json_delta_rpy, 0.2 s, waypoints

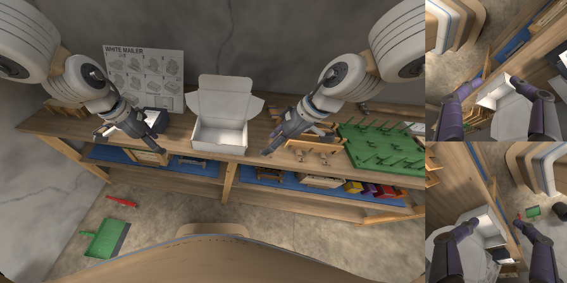R 365 -174 182, 16 24 -96, -82 57 1, 62, tips 0 -40 146, 0 39 147. L 365 170 181, 17 -24 -95, 82 57 0, 50, tips 0 33 146, 0 -33 146. Base. Head 0 52. Camera 99 1 532, 61 0 -79, 0 -100 0

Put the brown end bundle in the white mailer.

{"right": {"position": {"x": 0.5, "y": -0.7, "z": -0.2}, "rotation": {"roll": 0.1, "pitch": -0.2, "yaw": -0.4}, "thumb": {"thumb_x": 0.0, "thumb_y": 0.1, "thumb_z": 0.0}, "index": {"index_x": 0.0, "index_y": -0.2, "index_z": 0.0}}, "left": {"position": {"x": -0.3, "y": -0.8, "z": 0.2}, "thumb": {"thumb_x": 0.0, "thumb_y": 0.0, "thumb_z": 0.1}, "index": {"index_x": 0.0, "index_y": -0.6, "index_z": 0.0}}, "base": {"forward": -0.2, "left": -25.4, "turn_left": 5.8}, "head": {"pan": -0.8, "tilt": -0.2}}
